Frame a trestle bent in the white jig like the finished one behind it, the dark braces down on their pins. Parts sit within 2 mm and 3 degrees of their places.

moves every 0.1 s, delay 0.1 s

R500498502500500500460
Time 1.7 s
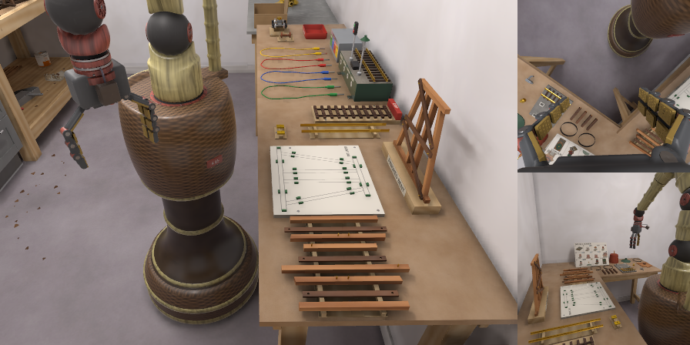C539 R429610398500600500575500566132e433485487

R502499501500500500460
R505499500500499500460
R514498499500497500500
R525498496500495500500
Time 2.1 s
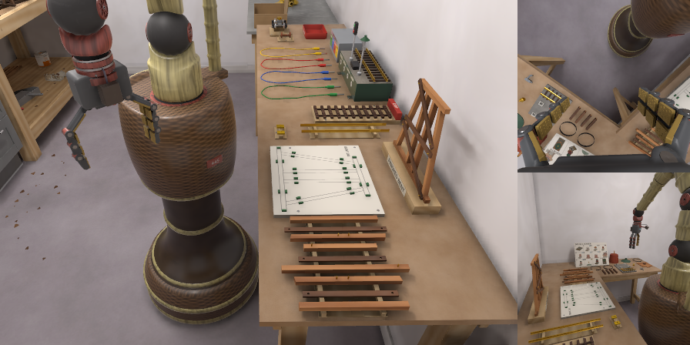C539 R430610398500600500574500567129e434485487

R536498493500493500460
R543498491500491500460
R546498490499491499460
R547499491499491499460
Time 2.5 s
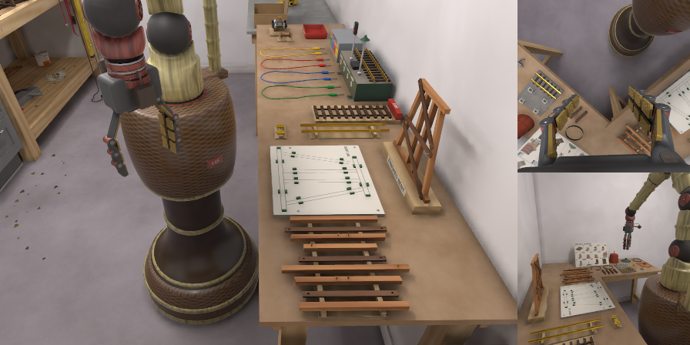C539 R447610394499600501566500575097e438486484

R546499491500490499460
R546499491500490499460
R547503490499491499460
R547509490499491499460
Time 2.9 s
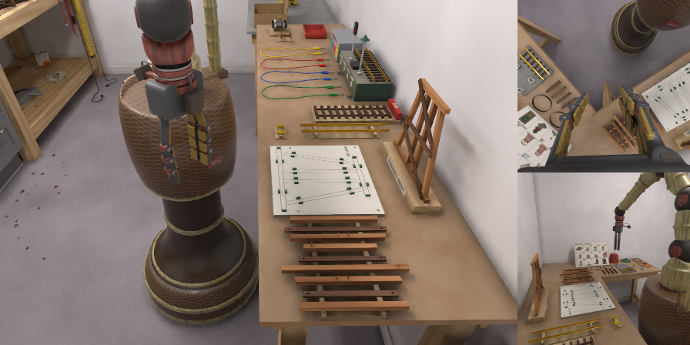C539 R467610389499600500554500584060e444488478

R547515490500490499462
R547520490500490499500
R546523490499491499500
R546523490499491499500
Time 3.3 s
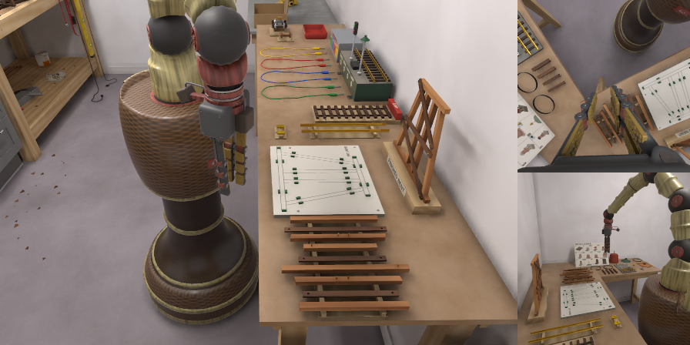C539 R488618384499600501542500591024e454493469

R546523490499490499500
R547523490499490499500
R547523490500491499500
R546523489500491499500
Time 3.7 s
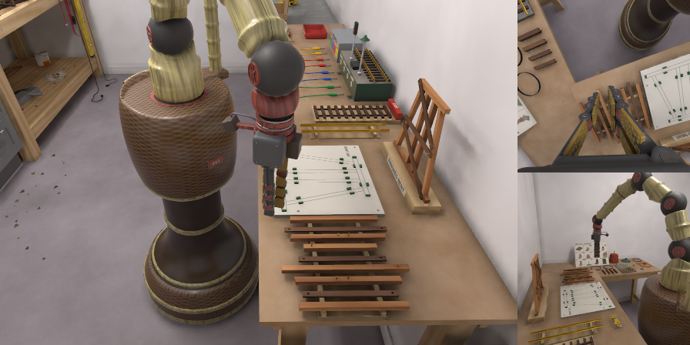C539 R509629379499600500528500596017e465502459

R546524489499490498500
R546524490499490498500
R546523490499491499500
R546523489499491499500
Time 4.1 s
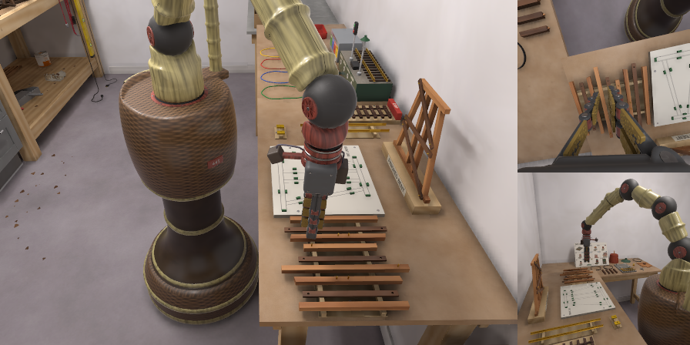C539 R529640374499600501514499599017e478514451

R542522490499491499500
R537520491499492499500
R526513493499495499500
R514506497500497499500
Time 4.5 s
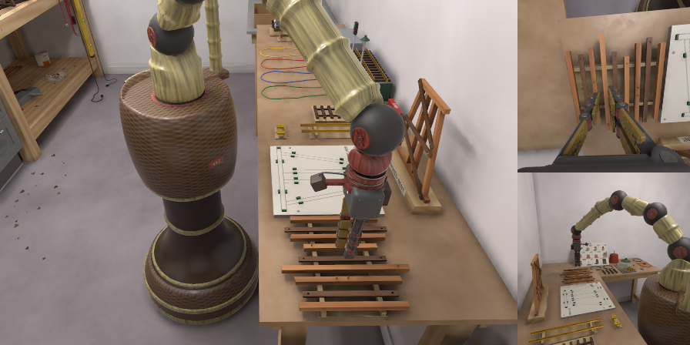C539 R547650369499600500502500600017e490528444

R504501498
hold
R499499500499500499500
hold
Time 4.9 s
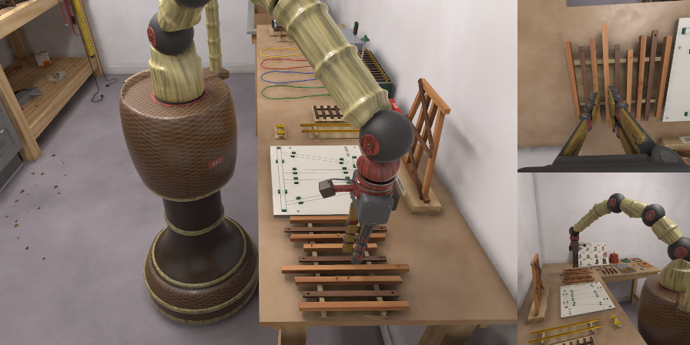C539 R549651369500600500500500600017e492532443

hold
R499498500
hold
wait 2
R497497501
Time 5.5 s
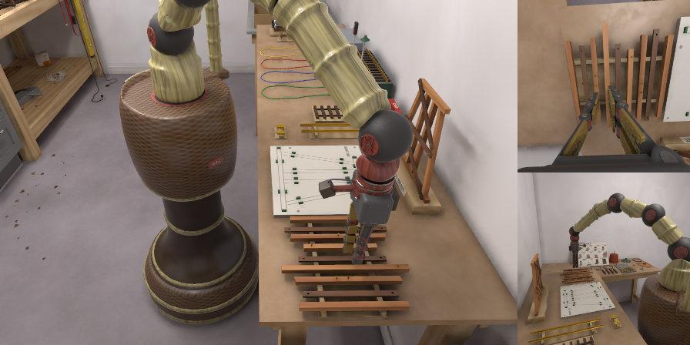C539 R550651369500600500500500600017e492532443

R497496501
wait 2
R499499501
hold
R498501502
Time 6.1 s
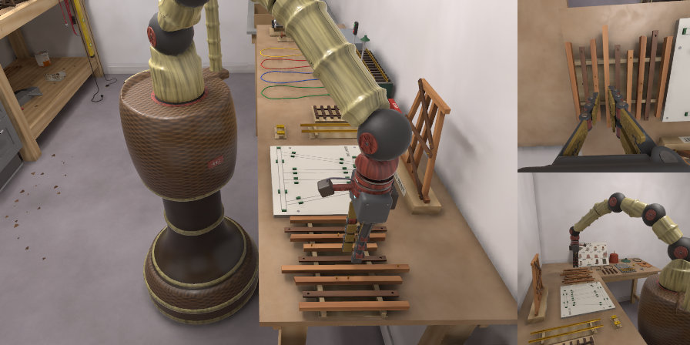C539 R549651369500600500500500600017e492531443

R497505503
R496512505
R495519507500499499500
R496518507
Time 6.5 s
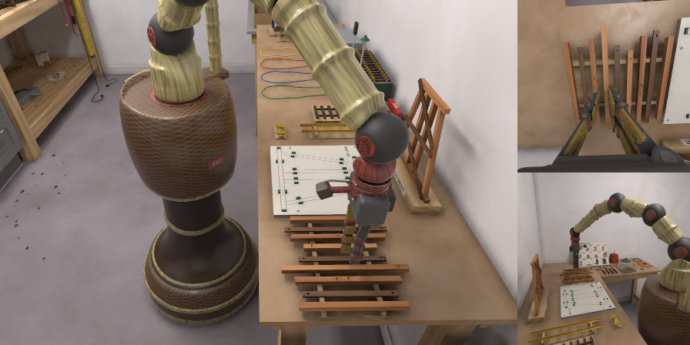C539 R548654370500600500500500600017e492532443

R497510504
R498503502
R498501502
R499500501
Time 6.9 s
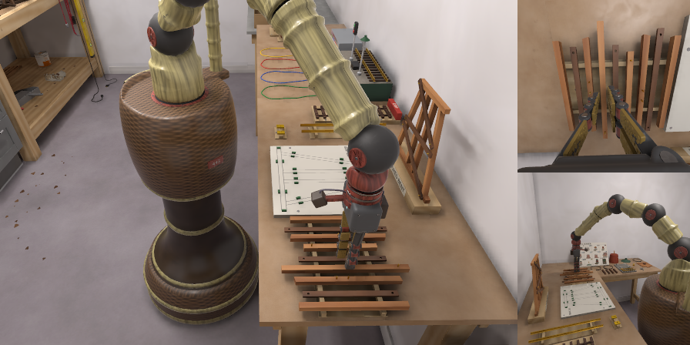C539 R548660372501600500499500600017e492533443

R499499500
hold
hold
R498502500
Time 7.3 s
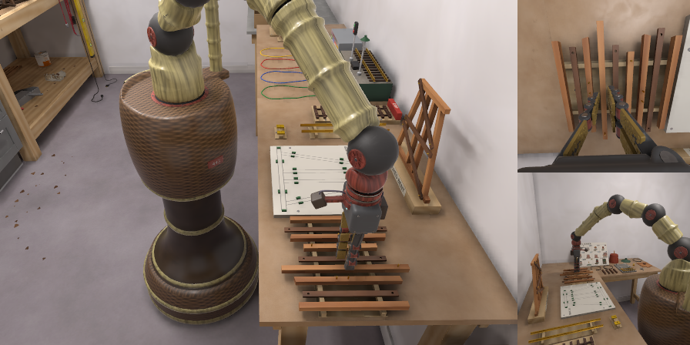C539 R547660371501600500499500600017e492534443

R497505500
R497508500
R498508500
R498507500
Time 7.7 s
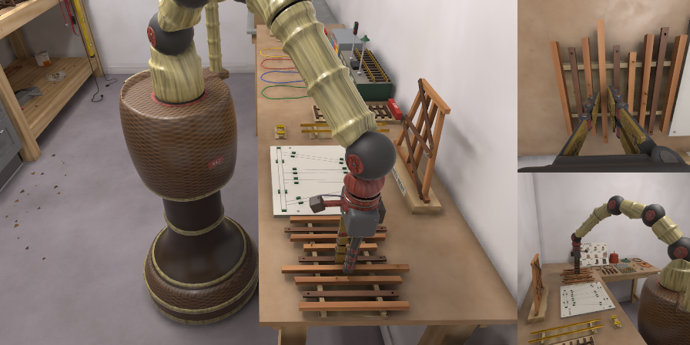C539 R547663371501600500499500600017e493535442

R499505500
R499502501
hold
hold
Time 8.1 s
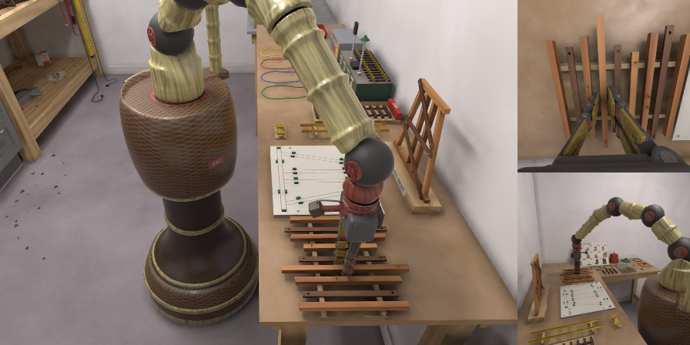C539 R547666371501600500499500600017e493537441

R499498500500500500482
hold
hold
R499498501
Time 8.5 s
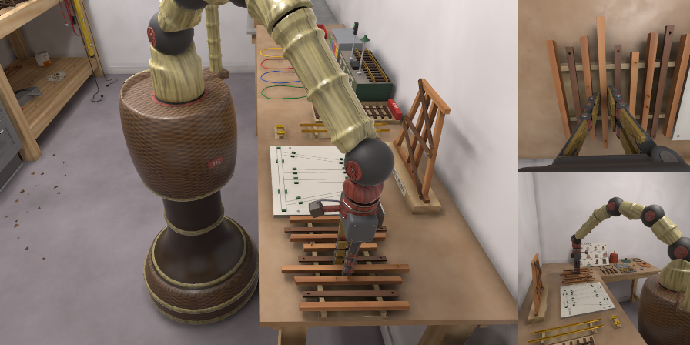C539 R547666371501600500499500600017e493537441

hold
hold
hold
hold
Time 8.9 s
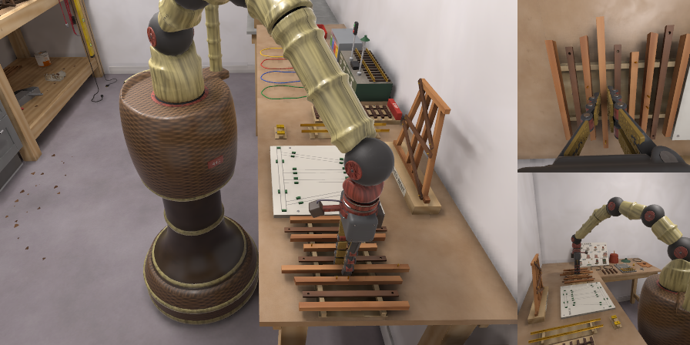C539 R547666371501600500499500600012e493537441

hold
hold
R499491501
R499483501500501500500
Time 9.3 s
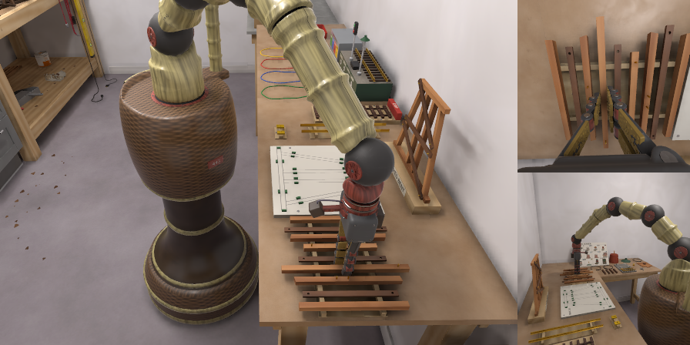C539 R547666371501600500499500600012e493537441

R497476505500503500500
R494476512501506500500
R489483526500513500500
R484493540500521500500
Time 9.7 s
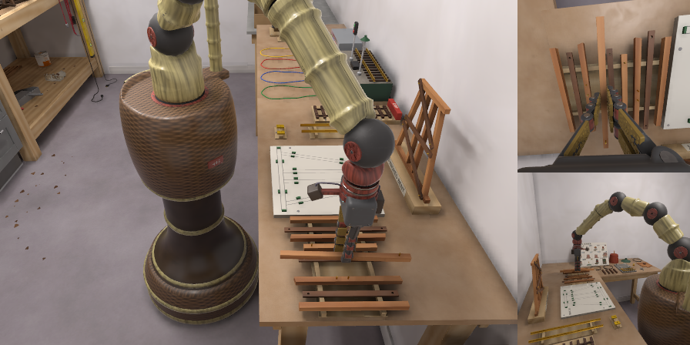C539 R545657375501600500507500600012e491530445

R481498549501526500500
R480498553501528500500
R478499554501528501500
R478499554501529501500
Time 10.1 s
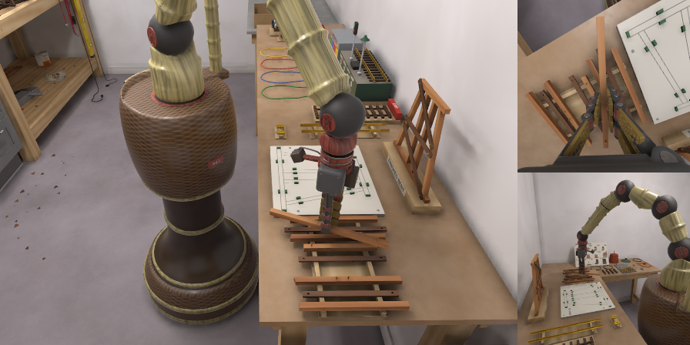C539 R538656396501600499544500590012e486518456

R478499554501529500500
R478499554502529500500
R478498554502529500500
R478498553501529500500
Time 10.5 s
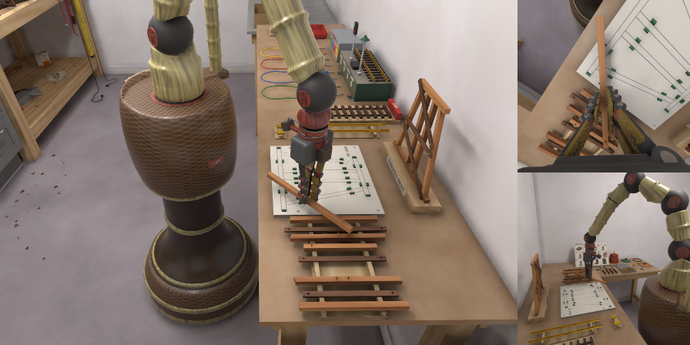C539 R529657420501600499578500562012e481508468

R478500553501529501500
R478502553501529500500
R480505549501527500500
R482506543501524500500
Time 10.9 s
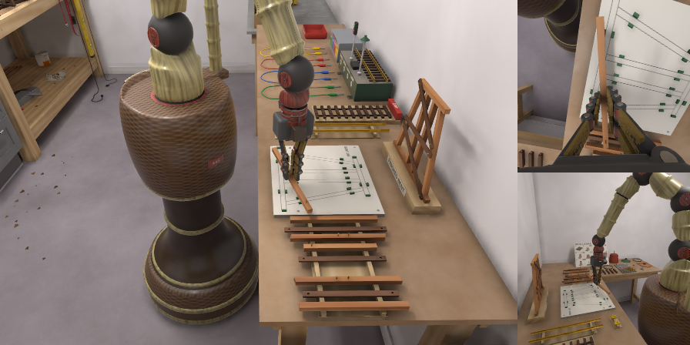C539 R520657443501600499597500523012e476501481

R487505529501516500500
R492503516502508500500
R497501505501504500500
R499500501
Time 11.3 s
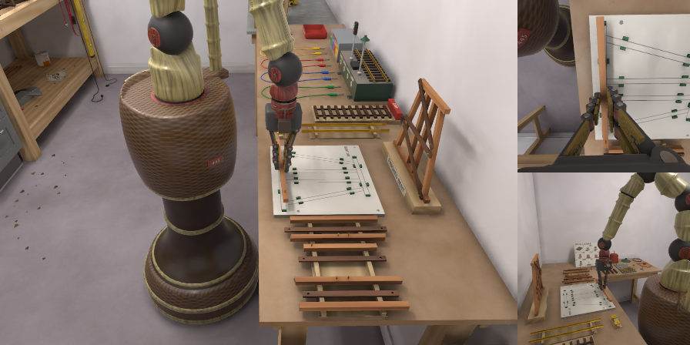C539 R516660455500600500600500503012e475499486

hold
hold
hold
R499503500
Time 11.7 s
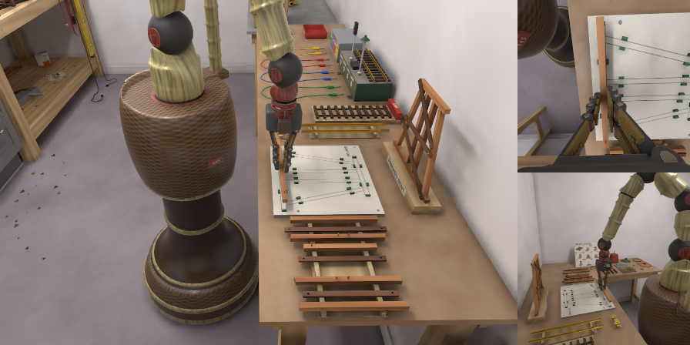C539 R516660455500600500600500502012e475499487

R499507500500501500500
R499509500
R499508500
R499507501
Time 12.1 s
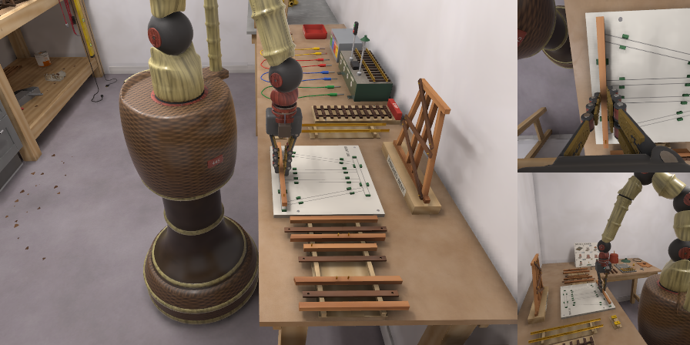C539 R516664455500600500600500501012e477501485

R499505501
R499503500
R499501500
R499501500
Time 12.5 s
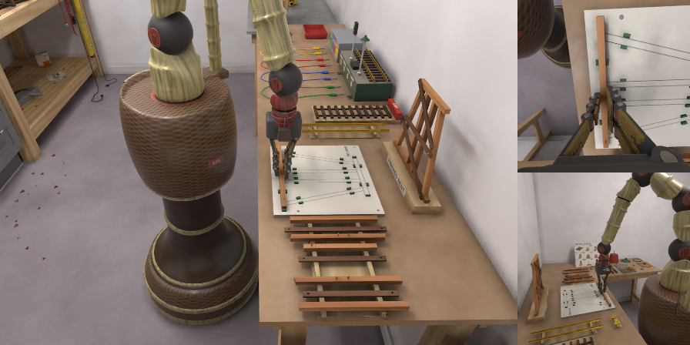C539 R516666455500600500600500501012e479503484

hold
hold
R499499500
hold
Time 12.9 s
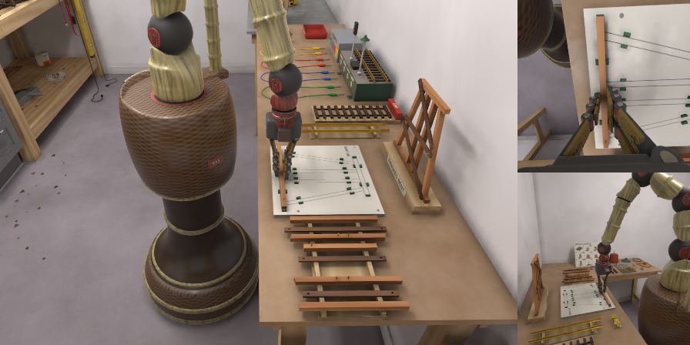C539 R516667455500600499600500501012e479503484

hold
hold
R499498500500500500510
R499498500500500500505
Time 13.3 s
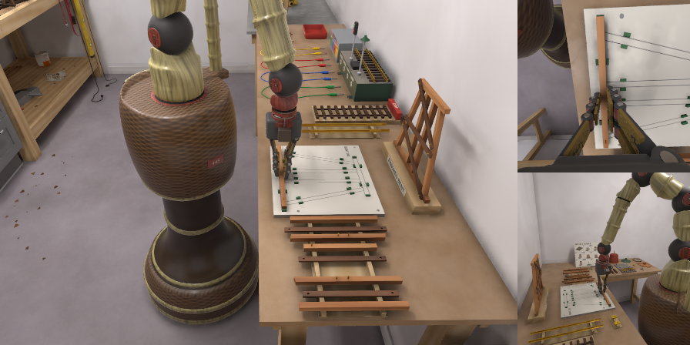C539 R516666455500600500600500501012e479503484

hold
hold
hold
hold
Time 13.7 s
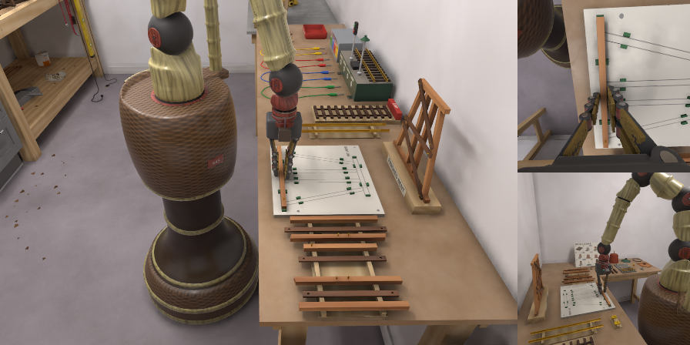C539 R516666455500600500600500501017e479503484

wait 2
R498493500
R499486500
R500478496500498499500
R502474490500495500500
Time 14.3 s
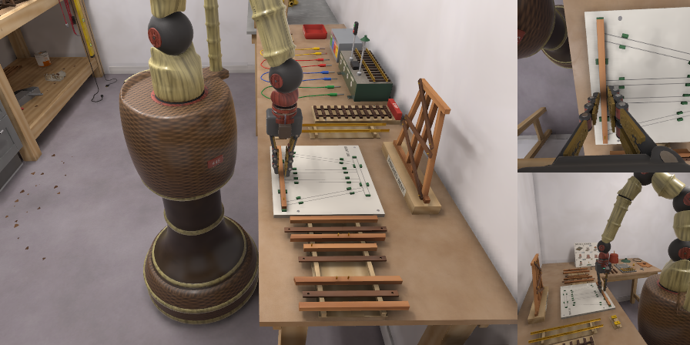C539 R516663454500600500600500501017e477501485

R507481476500488500500
R512492463500482500500
R516499454500477501500
R518499449500475500500
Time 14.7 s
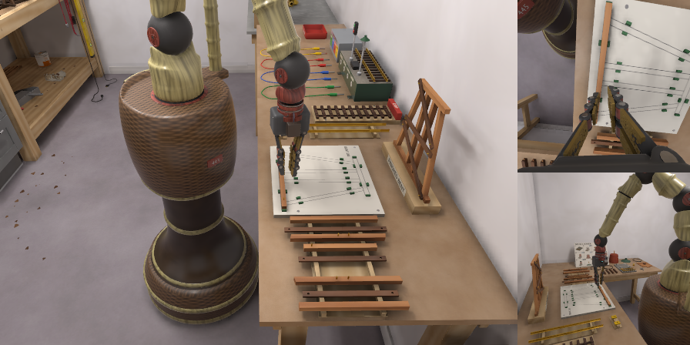C539 R520656442500600500598500522017e475499483

R517498449499474500500
R516497449499474500500
R517497449499474499500
R517499449499474499500
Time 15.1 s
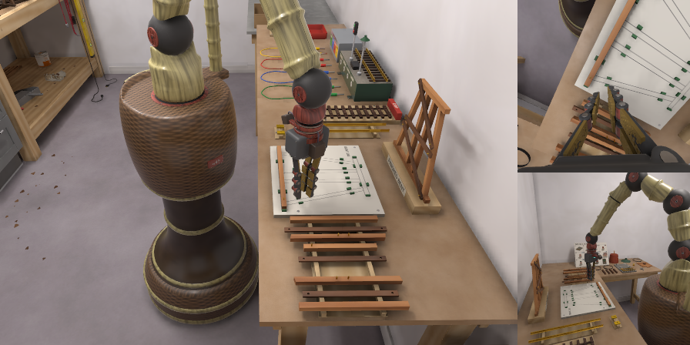C539 R528656419500600501582500558017e480506471

R517499449499474500500
R518498448499474500500
R518498449499474499500
R517499449499474499500
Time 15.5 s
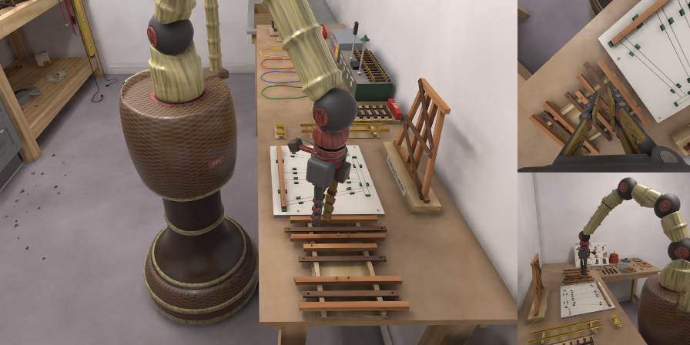C539 R536657397500600501553499585017e485515459

R517500449499474499500
R517501450499475499500
R516504454499477499500
R513506460498480499500
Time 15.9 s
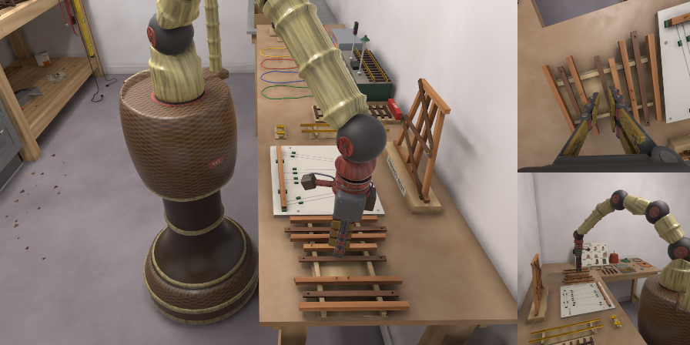C539 R544658374500600501517499598017e489528446

R508505474498486499500
R504502488499493500500
R501499496499497500500
hold
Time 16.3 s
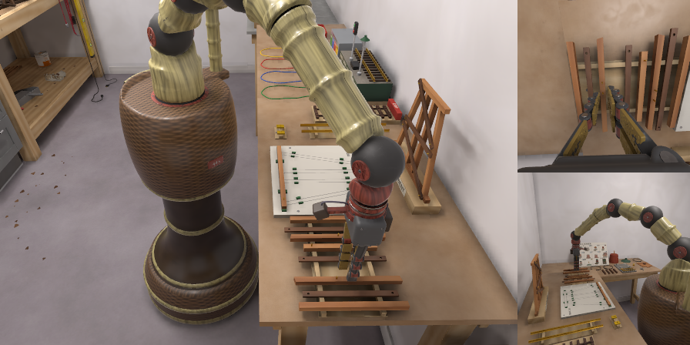C539 R547660364500600501500499600017e492538439

R499499501
hold
R500499501
hold
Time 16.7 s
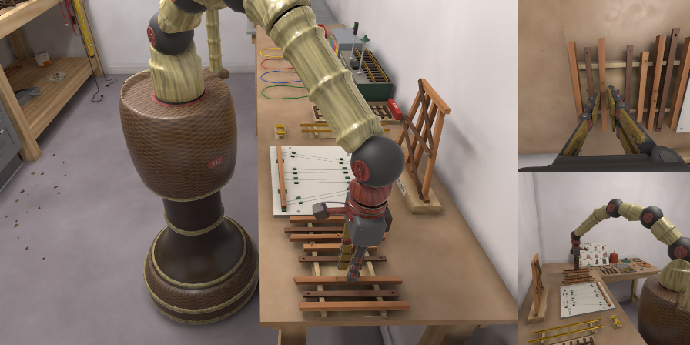C539 R547660364500600500499500600017e492539439

hold
hold
R498502500
R497506500
R497508500
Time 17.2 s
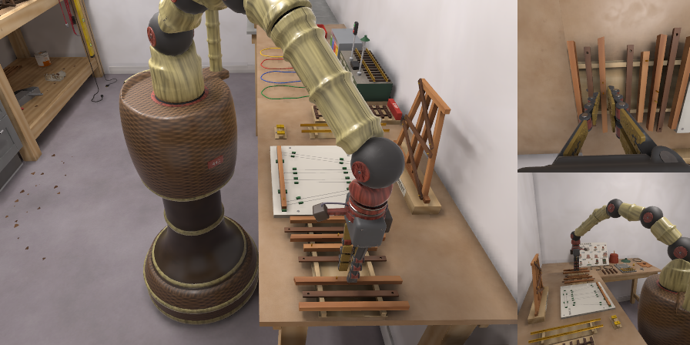C539 R547661364500600500499500600017e492539439

R498508500
R499507501
R499505501
hold
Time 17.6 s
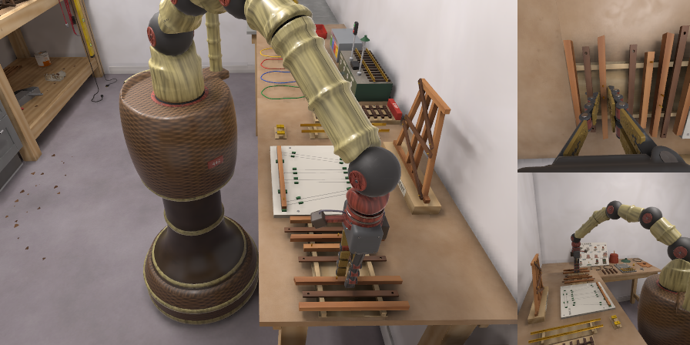C539 R547665364500600500499500600017e493541438

R499499501
R499498501500500499483
hold
hold
